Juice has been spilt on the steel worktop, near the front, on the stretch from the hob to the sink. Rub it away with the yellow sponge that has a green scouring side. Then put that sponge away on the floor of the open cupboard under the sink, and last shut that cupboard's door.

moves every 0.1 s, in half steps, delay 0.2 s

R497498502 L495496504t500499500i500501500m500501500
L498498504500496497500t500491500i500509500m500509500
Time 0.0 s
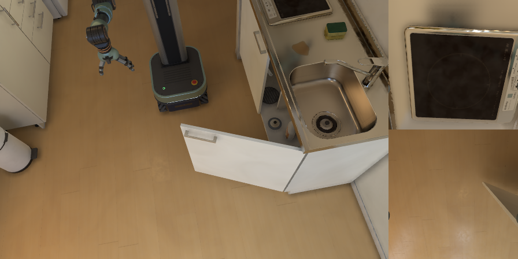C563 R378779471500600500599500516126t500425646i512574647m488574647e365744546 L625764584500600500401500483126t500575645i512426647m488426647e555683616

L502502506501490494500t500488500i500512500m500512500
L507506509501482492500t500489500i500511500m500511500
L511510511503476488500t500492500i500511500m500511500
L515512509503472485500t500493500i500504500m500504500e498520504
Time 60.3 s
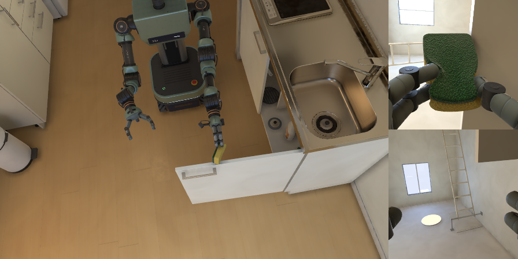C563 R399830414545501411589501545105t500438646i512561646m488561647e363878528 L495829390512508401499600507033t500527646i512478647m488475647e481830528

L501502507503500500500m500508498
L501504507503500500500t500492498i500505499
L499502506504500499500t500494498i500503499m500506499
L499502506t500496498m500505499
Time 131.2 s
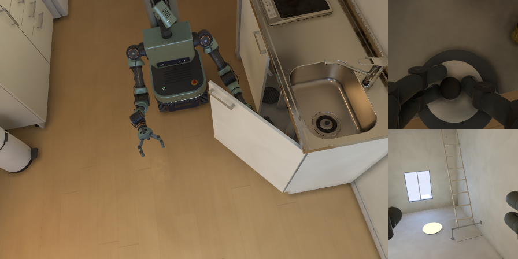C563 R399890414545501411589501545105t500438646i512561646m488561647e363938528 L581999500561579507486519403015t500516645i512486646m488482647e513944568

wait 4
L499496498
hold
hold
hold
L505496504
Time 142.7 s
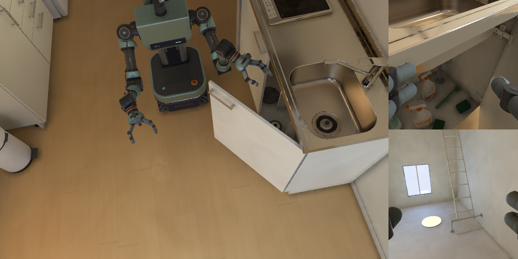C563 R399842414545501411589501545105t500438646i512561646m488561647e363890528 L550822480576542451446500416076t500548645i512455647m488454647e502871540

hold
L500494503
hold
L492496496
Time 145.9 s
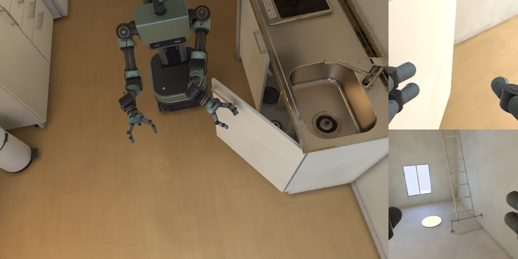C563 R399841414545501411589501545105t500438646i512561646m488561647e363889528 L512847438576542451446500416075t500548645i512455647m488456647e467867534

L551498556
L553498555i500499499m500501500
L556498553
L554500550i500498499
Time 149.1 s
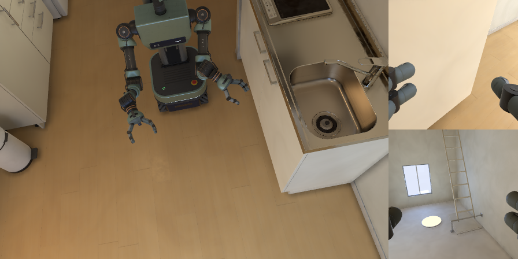C563 R399841414545501411589501545105t500438646i512561646m488561647e363889528 L526842466577542452447500415076t500548645i512454646m488454646e472881541

hold
hold
hold
hold
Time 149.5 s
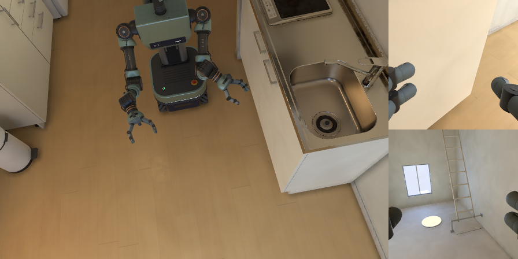C563 R399841414545501411589501545105t500438646i512561646m488561647e363889528 L526842466577542452447500415076t500548645i512454646m488454646e472881541

hold
hold
hold
hold
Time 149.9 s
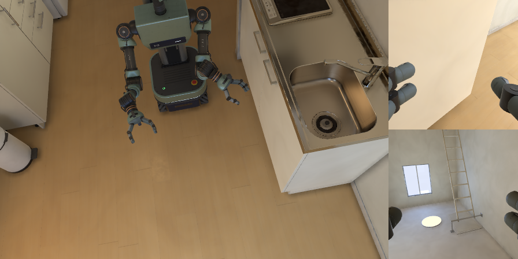C563 R399841414545501411589501545105t500438646i512561646m488561647e363889528 L526842466577542452447500415076t500548645i512454646m488454646e472881541

done
